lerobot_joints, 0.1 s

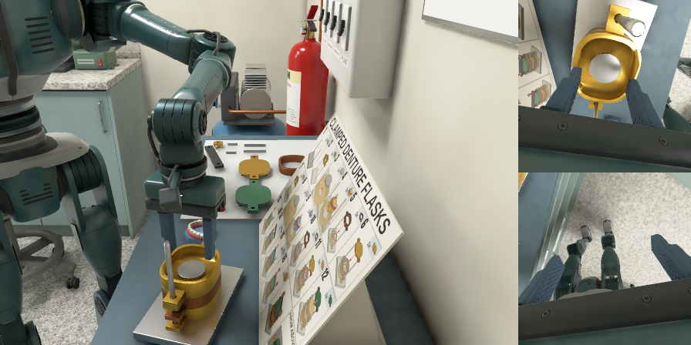R joints 119 47 -94 114 -65 98 -112, 378 -176 1225, 0 0 -100, 0 -100 0, 110. L joints 74 21 -84 68 -104 84 -9, 556 114 958, 1 -1 -100, -83 -56 0, 56. Torso joints 502. Base. Camera 1038 -150 1347, -69 58 -43, 65 76 0
{"right_j1.pos": 119.2, "right_j2.pos": 47.2, "right_j3.pos": -94.4, "right_j4.pos": 113.7, "right_j5.pos": -64.9, "right_j6.pos": 97.5, "right_j7.pos": -112.5, "right_grip.pos": 100, "left_j1.pos": 74.0, "left_j2.pos": 20.8, "left_j3.pos": -83.6, "left_j4.pos": 68.0, "left_j5.pos": -104.1, "left_j6.pos": 84.3, "left_j7.pos": -8.7, "left_grip.pos": 51, "t1.pos": 502.0, "forward.pos": 0.0, "left.pos": 0.0, "turn_left.pos": 0.0}

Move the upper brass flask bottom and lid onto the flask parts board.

{"right_j1.pos": 119.2, "right_j2.pos": 47.2, "right_j3.pos": -94.4, "right_j4.pos": 113.7, "right_j5.pos": -64.9, "right_j6.pos": 97.5, "right_j7.pos": -112.5, "right_grip.pos": 100, "left_j1.pos": 73.9, "left_j2.pos": 20.5, "left_j3.pos": -83.8, "left_j4.pos": 67.5, "left_j5.pos": -104.2, "left_j6.pos": 84.2, "left_j7.pos": -8.8, "left_grip.pos": 83, "t1.pos": 502.0, "forward.pos": 0.0, "left.pos": 0.1, "turn_left.pos": 0.0}
